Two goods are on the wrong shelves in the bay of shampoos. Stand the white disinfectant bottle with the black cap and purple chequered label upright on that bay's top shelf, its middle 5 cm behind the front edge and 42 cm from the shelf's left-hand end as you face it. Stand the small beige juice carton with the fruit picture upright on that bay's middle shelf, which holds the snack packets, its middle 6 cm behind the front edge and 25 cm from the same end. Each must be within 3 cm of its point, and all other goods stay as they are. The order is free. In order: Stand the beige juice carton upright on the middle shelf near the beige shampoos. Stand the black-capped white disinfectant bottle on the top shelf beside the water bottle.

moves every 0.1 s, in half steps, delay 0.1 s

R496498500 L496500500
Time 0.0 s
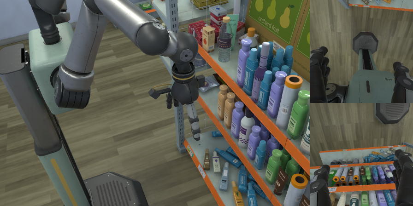C541 R508654411501600501468500595126t500425645i523574647m500574647r477574647e453580468 L445638558500600500532499405126t500576645i523426647m500426647r477426647e385578604

R496502500 L496504500
R498514501e502516499 L498514501e502514499
R498528501e501532497 L498528501e501530497
R498540501e503544501 L498542501e503542501
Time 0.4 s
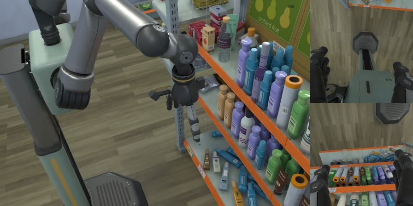C541 R508657411500600501468499595126t500425645i523574647m500574647r477574647e453581468 L445641558500600500532500405126t500576645i523426647m500426647r477426647e385579604

R496550500e506546506 L497550499e508546509
R497546502e505544504 L496546500e506544506
R498540501e503542501 L497542502e502542503
R497538499e502540499 L496540500e501540502
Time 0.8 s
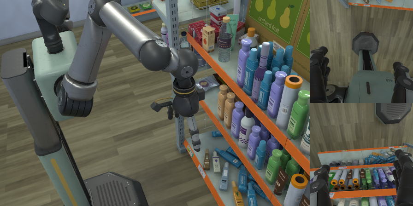C541 R508667412500600501468499595126t500425645i523574647m500574647r477574647e454591469 L445651558500600500532500405126t500576645i523426647m500426647r477426647e386589605

R496536500e499540498 L496536500e501540497
R497536502e499542498 L497536499e501540497
R498538501e500542500 L498540501e502542499
R498540501e502542499 L498542501e502542499
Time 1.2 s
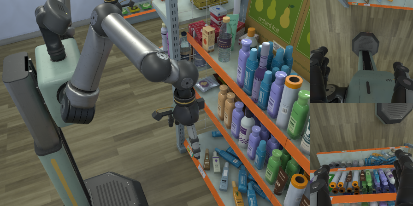C541 R508676411500600501468499595126t500425645i523574647m500574647r477574647e454600469 L445660558500600500532499405126t500576645i523426647m500426647r477426647e385597605

R498540501e500542500 L497540502e502542499
R496532500e498540497 L496534500e499538494
R496520500e494532494 L496522500e495530489
hold
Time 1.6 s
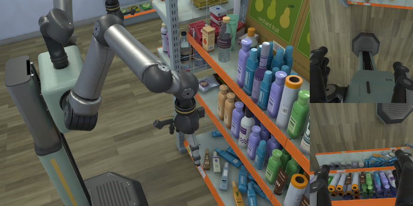C541 R508684412500600501468500595126t500425645i523574647m500574647r477574647e454609468 L445668558500600500532500405126t500576645i523426647m500426647r477426647e385606605

hold
hold
hold
hold
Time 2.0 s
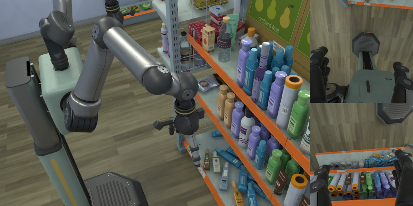C541 R508684411501600501468500595126t500425645i523574647m500574647r477574647e453610468 L445668558500600500532500405126t500576645i523426647m500426647r477426647e384608604

L512504509502500492500t500497500i500503500m500503500r500503500e493500500
L528506516505500485500t500494500i500506500m500506500r500506500e487498501
L548510525507500477500t500491500i500509500m500509500r500509500e495502508
L565516533510500470500t500490500i500510500m500510500r500510500e504508518
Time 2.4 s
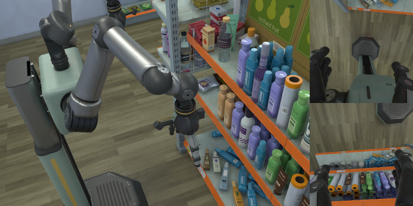C541 R508684411500600501468499595126t500425645i523574647m500574647r477574647e453610468 L450669560507600502532500405123t500571645i523431647m500431647r477431647e383608604

L575520539511500465500t500490500i500510500m500510500r500510500
L576518540512500462500t500492500i500511500m500511500r500511500
L576518540512500462500t500494500i500511500m500511500r500511500e522520531
L578518539512500462500t500494500i500510500m500510500r500510500e522520529
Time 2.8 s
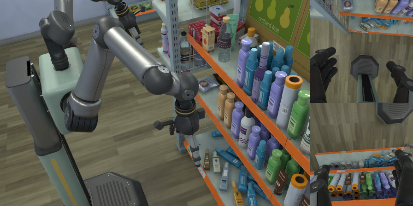C541 R508684412500600501468499595126t500425645i523574647m500574647r477574647e453610468 L467673568532594511532500405100t500561646i523443647m500443647r477443647e385610608

L578520539512500462500t500493500i500504500m500504500r500504500e521516522
L579520541512500462500t500492500i500504500m500504500r500504500e521516520
L578518539512500462500t500498500i500501500m500501500r500501500e531522523
L578520539512500462500t500494500i500506500m500506500r500506500e536524525
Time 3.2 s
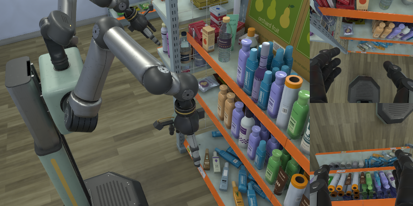C541 R508684411500600501468499595126t500425645i523574647m500574647r477574647e453610468 L485677577555582518532500405086t500554646i523450647m500450647r477450647e389613613

L579520541512500462500t500501499i500501500m500501500r500501500e541526524
L579520541512500462500t500498499e552538531
L578522539512500462500t500496500i500501500m500501500r500501500e555542529
L579522541512500462500t500485500i500507500m500507500r500507500e550538521
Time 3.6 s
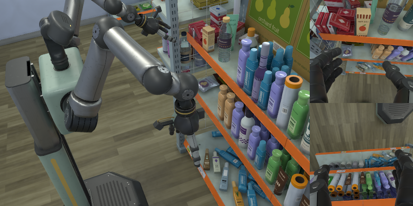C541 R508684411500600501468499595126t500425645i523574647m500574647r477574647e453610468 L503681586574562525532500405082t500553645i523453647m500453647r477453647e398620618

L575518539512500462500t500499500i500500499m500500499r500500499e547534516
L569516535511500465500t500501500i500498500m500498500r500498500e546534514
L551514525509500473500
L533510520507500481500
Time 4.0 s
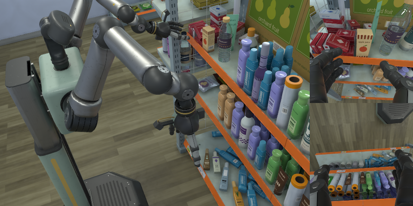C541 R508684412500600501468499595126t500425645i523574647m500574647r477574647e453610468 L519685594587540530532500405077t500548645i523454647m500454647r477454647e408627622

L515502509
hold
L497498499
hold
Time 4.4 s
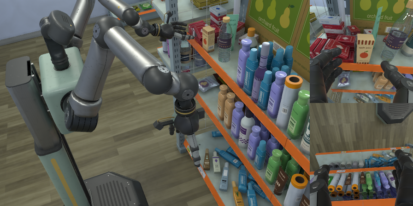C541 R508684412500600501468500595126t500425645i523574647m500574647r477574647e453610468 L523686595589534530532500405079t500549645i523453647m500453647r477453647e411629623

hold
hold
hold
L496498500
hold
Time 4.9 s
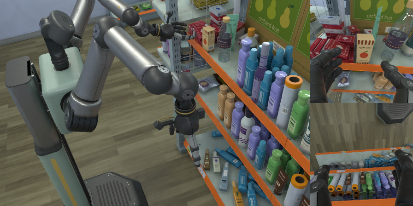C541 R508684412500600501468499595126t500425645i523574647m500574647r477574647e453610468 L523686595589534530532500405079t500549645i523453647m500453647r477453647e411630623

hold
hold
L515504502t500498500
L536510506500498500500t500494500i500503500m500503500r500503500
L557518509500496500500t500498500i500501500m500501500r500501500
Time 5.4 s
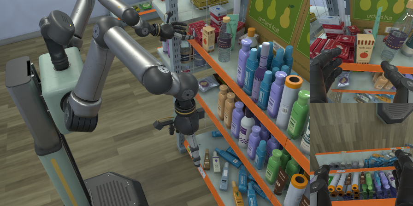C541 R508684412501600501468499595126t500425645i523574647m500574647r477574647e453610468 L524686596589534530532500405079t500549645i523453647m500453647r477453647e412630623

L569522509499494498500t500494500i500503500m500503500r500503500
L566522511t500501500i500500499m500500499r500500499e549520477
L555518513502498499500i500500499m500500499r500500499
L544514515i500499500m500499500r500499500
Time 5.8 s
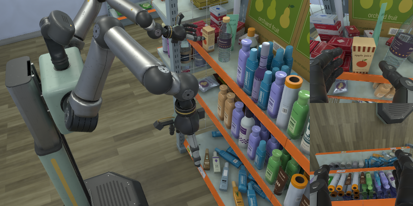C541 R508684412500600501468500595126t500425645i523574647m500574647r477574647e453610468 L538691598588534533536499407073t500545645i523455647m500455647r477455647e422634619

L537514515e526532505
L534512514e523540514
L529510513e518532510
L515506509499500498500
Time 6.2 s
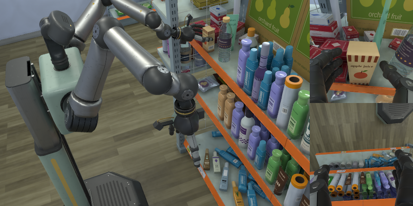C541 R508684411501600501468500595126t500425645i523574647m500574647r477574647e453610468 L547694601588534534536500407076t500547645i523454647m500454647r477454647e428640619

hold
hold
hold
hold
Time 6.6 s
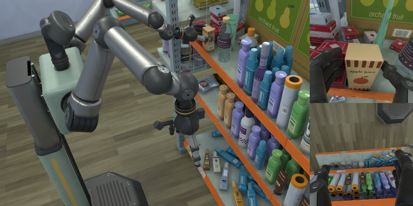C541 R508684411500600501468499595126t500425645i523574647m500574647r477574647e453610468 L550695602588534534536500407076t500547645i523454647m500454647r477454647e429642620

hold
Lt500497500i500504500m500504500r500504500
L497498499t500494500i500507500m500507500r500507500
Lt500491500i500510500m500510500r500510500
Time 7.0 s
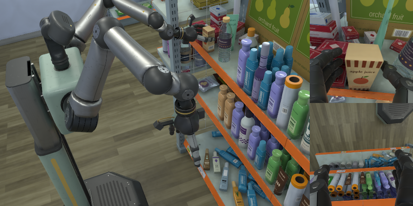C541 R508684412500600501468499595126t500425645i523574647m500574647r477574647e453610468 L550695602588534534536500407073t500546645i523455647m500455647r477455647e429642620

Lt500489500i500511500m500511500r500511500
Lt500497500i500501500m500501500r500501500
Lt500491498i500505499m500505499r500505499
Lt500479495i500511498m500511498r500511498
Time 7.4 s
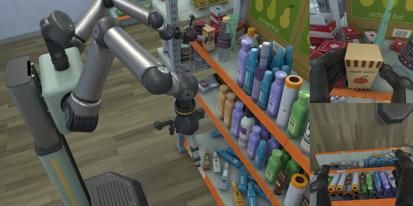C541 R508684411500600501468499595126t500425645i523574647m500574647r477574647e453610468 L550695602588534534536500407057t500538645i523464647m500464647r477464647e429642620

Lt500468489i500519496m500519496r500519496
Lt500470490i500517497m500517497r500517497
Lt500472491
Lt500474492i500515497m500515497r500515497
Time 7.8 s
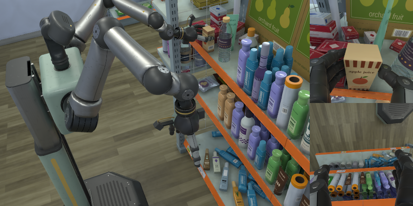C541 R508684411500600501468499595126t500425645i523574647m500574647r477574647e453610468 L550695602588534534536500407050t500534644i523466646m500466646r477466646e429642620

Lt500476494i500514498m500514498r500514498
Lt500477494
Lt500478494i500513498m500513498r500513498
hold
Lt500479495i500512498
L497494499m500512498r500512498
L496478500t500480495
L490460499
L462460488
L432476476
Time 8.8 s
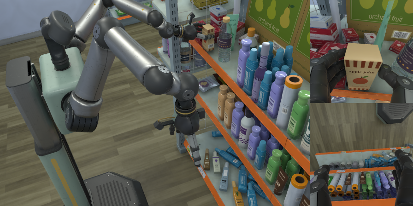C541 R508684412500600501468499595126t500425645i523574647m500574647r477574647e453610468 L549692602588534534536500407050t500535645i523467646m500467646r477466646e428640620

L411494470
L406516469
L433554475e503502501
L469588484500502500500e528522497
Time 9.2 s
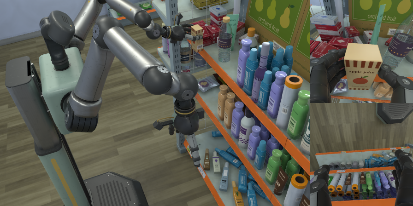C541 R508684411500600501468499595126t500425645i523574647m500574647r477574647e453610468 L532691596588534533536500407050t500535645i523467646m500467646r477467646e421636622

L491608489
L498610492499502503500
L499606491
L496604490500502500500e541578513
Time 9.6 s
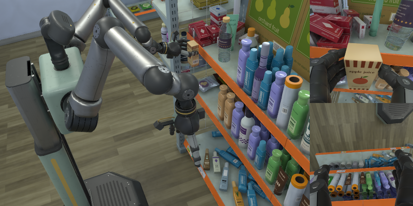C541 R509684412500600501468499595126t500425645i523574647m500574647r477574647e453610468 L529715593588534532534500406050t500535645i523467646m500467646r477467646e431646621

L496606490499504498500
L499608494e530576510
L499606491500504500500e531568500
L499606491
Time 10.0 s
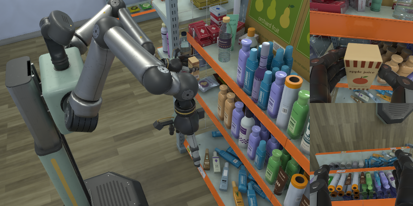C541 R508684412501600501468500595126t500425645i523574647m500574647r477574647e453610468 L530736591589534531533500406050t500535645i523467646m500467646r477467646e437660623

L499604491
L502602492499504498500
L510604494
L526594500500504500500e538556458
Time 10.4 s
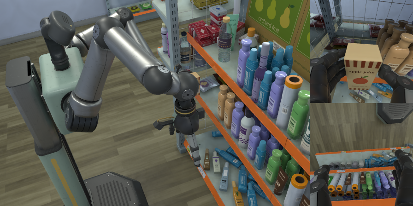C541 R508684412501600501468500595126t500425645i523574647m500574647r477574647e453610468 L530760589589534529531500405050t500535645i523467646m500467646r477467646e446670616

L546570510e520562483
L565546521e510558494
Re503502498 L578522528e502556503
Re505502497 L581508525e495556510
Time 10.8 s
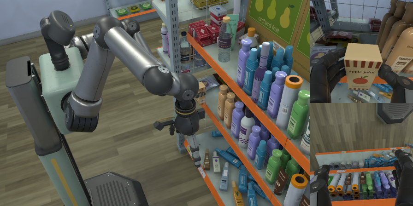C541 R508684412500600501468499595126t500425645i523574647m500574647r477574647e453610468 L540776591590534528530500404050t500535645i523467646m500467646r477467646e451682611

L575504527e494556509
L564508524e495558503
L541516517e496558500
L516522507e496544498
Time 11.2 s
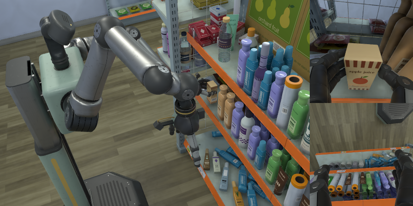C541 R508684411500600501468499595126t500425645i523574647m500574647r477574647e453610468 L557780596590534528530500405050t500535645i523467646m500467646r477467646e450694612

L502512503e496526500
Le501512497
hold
hold
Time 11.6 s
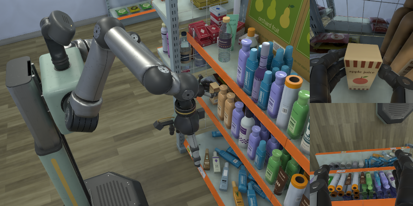C541 R508684412500600501468499595126t500425645i523574647m500574647r477574647e453610468 L559783598590534528530500404050t500535645i523467646m500467646r477467646e449700612

hold
hold
hold
L496494500
hold
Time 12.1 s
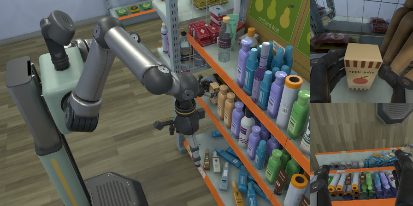C541 R508684412500600501468499595126t500425645i523574647m500574647r477574647e453610468 L559783597590534528529500404050t500535645i523467646m500467646r477467646e449700612

hold
hold
L498500501
L498504501
L497508499e497520499
